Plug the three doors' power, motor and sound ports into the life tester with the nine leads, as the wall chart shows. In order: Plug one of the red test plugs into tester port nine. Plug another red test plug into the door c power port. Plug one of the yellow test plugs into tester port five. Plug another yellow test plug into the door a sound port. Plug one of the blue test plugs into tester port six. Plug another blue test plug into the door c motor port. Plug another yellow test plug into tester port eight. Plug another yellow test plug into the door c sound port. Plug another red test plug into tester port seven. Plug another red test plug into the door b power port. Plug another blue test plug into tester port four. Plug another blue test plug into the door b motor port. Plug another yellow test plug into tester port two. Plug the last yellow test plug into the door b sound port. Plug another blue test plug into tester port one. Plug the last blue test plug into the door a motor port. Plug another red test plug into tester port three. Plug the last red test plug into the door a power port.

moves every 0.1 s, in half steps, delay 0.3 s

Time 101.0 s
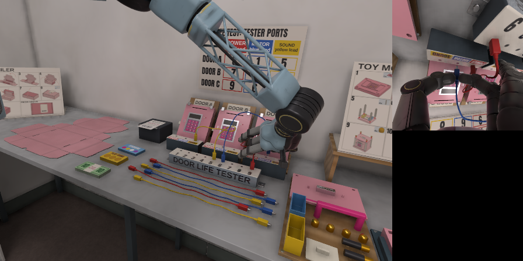C520 R567578426507569572400499510005t500483657i530593677m500512660r470593677e469462385

R501516504
R500516500
R500512500
Rt500508496i500501500m500486492r500502500
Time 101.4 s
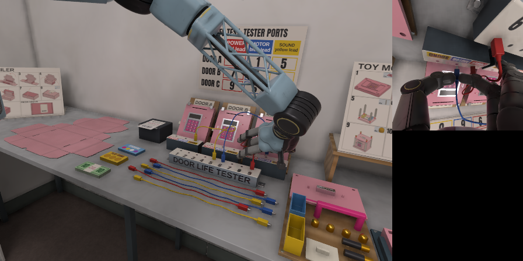C520 R567581429506568573400499510005t500483657i530593677m500512660r470593677e470464385

Rt500509495m500483490
Rt500511495i500501500m500481489
Rt500512493m500479487
R498504501500498500500t500515492m500476484
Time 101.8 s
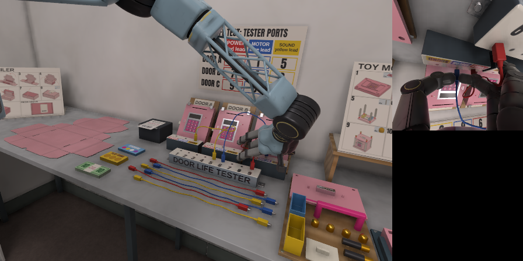C520 R567582429507568573401499510005t500484657i530594676m500512660r470595676e470465385

R500510500500490500500t500515491m500475483
R501514502500484500500
R498516501500496500500
R498516501500510500500
R497514502500502500500
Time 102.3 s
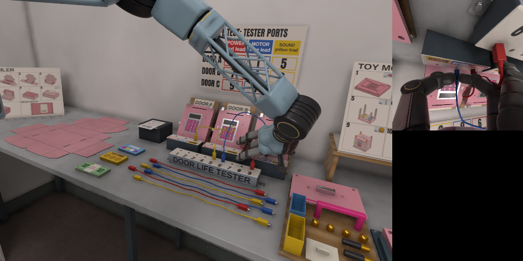C520 R567582428503568573400499505005t500484657i530595676m500512660r470595677e472467384

R500516503498490501500
R500518503498498501500
R497518502500512500500
R497516502500512500500
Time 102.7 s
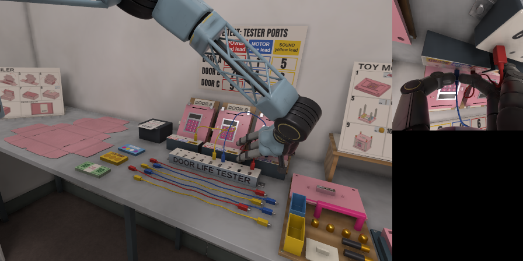C520 R567583428503568574400499505005t500484657i530595676m500512660r470595677e473467384

hold
R497514502
R497510502
hold
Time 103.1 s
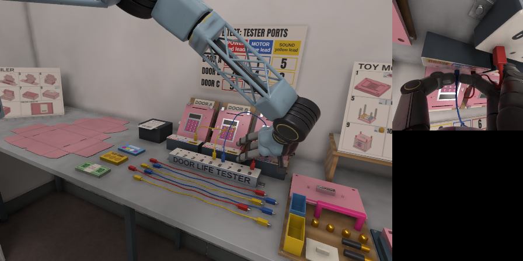C520 R567583428507568573400499510005t500484657i530595676m500512660r470595677e471466385

hold
R498504501
R498500501
hold
R498500501
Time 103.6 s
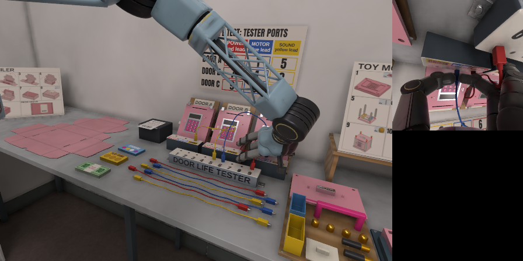C520 R567583428507568573400499510005t500484657i530595676m500512660r470595677e471465385

Rt500514492i500499500m500477485r500499500
Rt500516491m500475483
Rt500515491i500501500
Rt500510494i500509496m500482489r500508496
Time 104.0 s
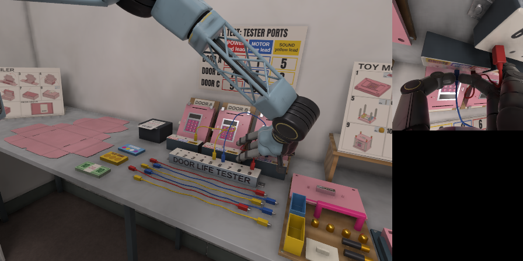C520 R567583428507568573400499510005t500484657i530595676m500511660r470595677e470465385

R500500500t500501498i500517491m500497496r500517491
Rt500494501i500521488m500508500r500527482
R500500500t500493501i500518488m500510500r500523484
R500498500497500500500i500514489m500510501r500514490
R501494502493498500500t500497500i500509492m500504500r500506495e489502506
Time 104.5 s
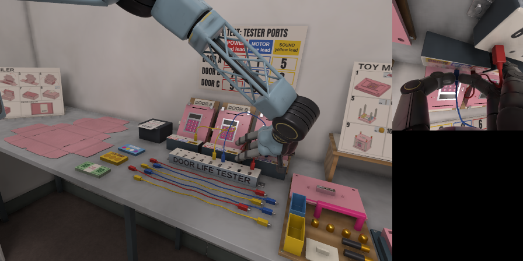C520 R567583429507568573400499510006t500483657i530606671m500512659r470606671e470465385

R500490507481496502500t500499500m500501500r500501499
R501486512471494502500
R502488509478496501500
R501494502
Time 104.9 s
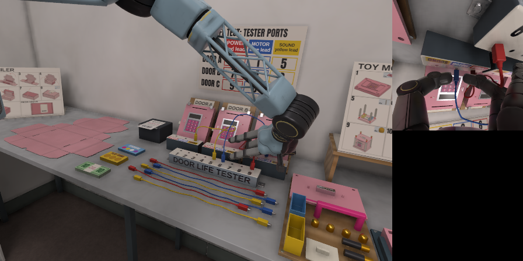C520 R567582429506571570400499509021t500477658i530623658m500521660r470623658e468465386

hold
hold
hold
hold
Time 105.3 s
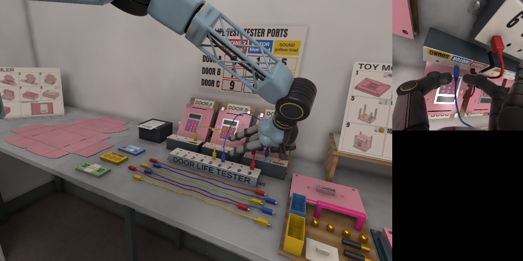C520 R567581430503579561400499507021t500477658i530625657m500521660r470623659e466464387

R500500500t500504500m500497500
R500502500t500506500m500495500
hold
Rt500504500m500495500
Rt500503500m500495500
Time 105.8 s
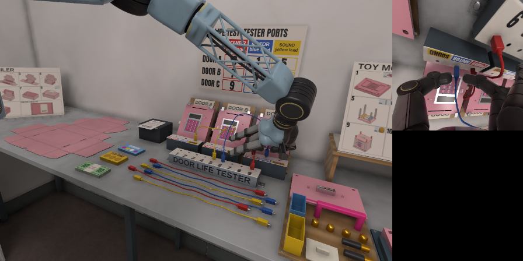C520 R567581430504579561400499507018t500478658i530625657m500520660r470623659e466465387

Rt500503500m500495500
Rt500501498i500499501m500496498
R500500500498500501500t500507495i500495504m500488492r500498501
Rt500512491i500493506m500480486r500495504
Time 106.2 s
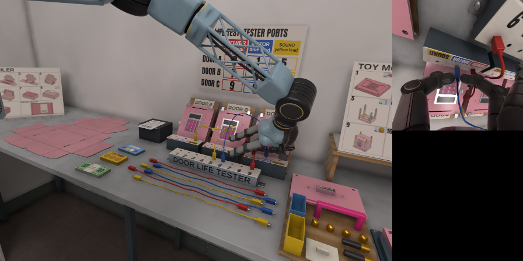C520 R567581430504579561400499507009t500483658i530625657m500515660r470623659e466465387

Rt500514491i500492506m500478485r500492506
Rt500514492i500492506m500478487r500494505
Rt500515492i500492506r500496503
Ri500492505r500498501
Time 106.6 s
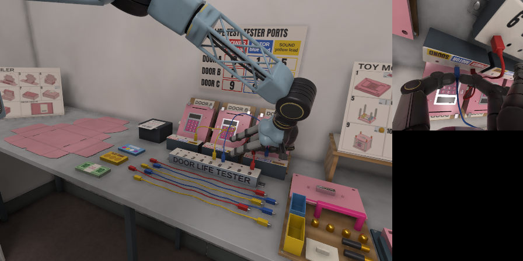C520 R567581430503579561400499507006t500484657i530619661m500512658r470616664e467465387

Ri500492505m500478486
R500504500500492500500i500492505r500498501
R500510500500480500500i500492504r500495503
R502514499500470500500t500514491i500492504r500494503
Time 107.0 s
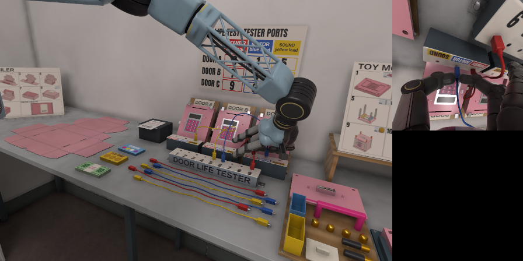C520 R567581430503579561400499507005t500484657i530609668m500512659r470609670e466465387

R501516502500468500500i500493504r500495503
R500516500r500496502
R498516501501506502500t500515492i500495503m500476486r500496502
R498518501501526502500
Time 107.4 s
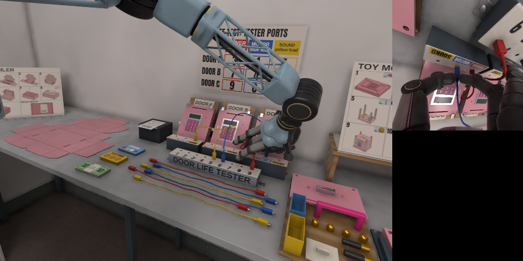C520 R567581430494579560400499491005t500484657i530600673m500513659r470603673e473468384

R496516501500532500500r500497501
R496512501500526500500r500497501e465498517
Rt500515491r500497501e482504509
R498510501r500497501
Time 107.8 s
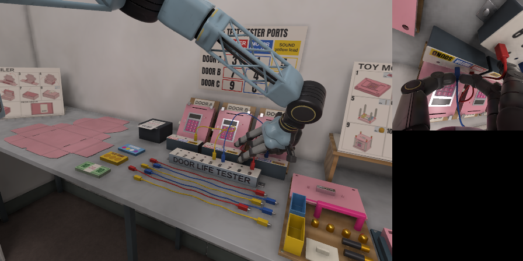C520 R567583430498579561400499498005t500484657i530595676m500513659r470599674e469466385

R498506501
R498502501
R498502501500502500500
hold
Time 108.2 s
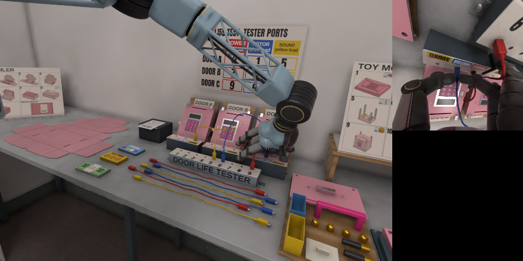C520 R567583430503579561400499506005t500484657i530595676m500513659r470595676e467466386

hold
R500500500500500500500
R500498500
hold
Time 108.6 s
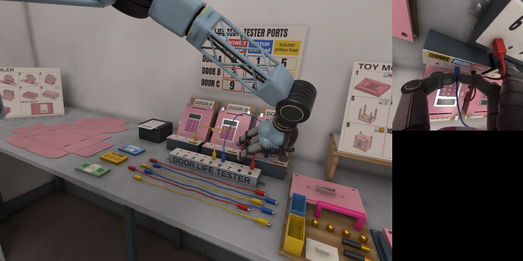C520 R567582430503579561400499507005t500484657i530595676m500512659r470595676e467466387

R500498500
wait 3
Ri500501500m500476485
R500500500t500511493i500508496m500483489r500508496
Rt500501498i500517491m500497496r500517491
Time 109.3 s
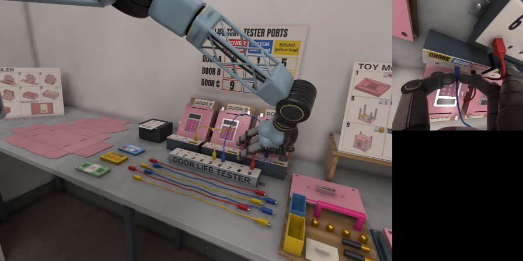C520 R567582430503579561400499507005t500484658i530595676m500512660r470595676e467466387

R500502500t500494501i500527482m500507500r500525485
Rt500493501m500509501r500516489
R502500499t500493501m500509502r500513489
R501492494t500496500i500505495m500504501
R500482490t500499500
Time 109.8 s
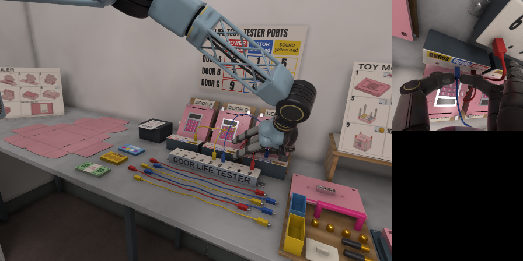C520 R567582430503579561400499507014t500480658i530619661m500517659r470617663e467466387

R500470487496500501500m500499500
R502464483488500501500
R506468485480500503500
R509476488470498503500
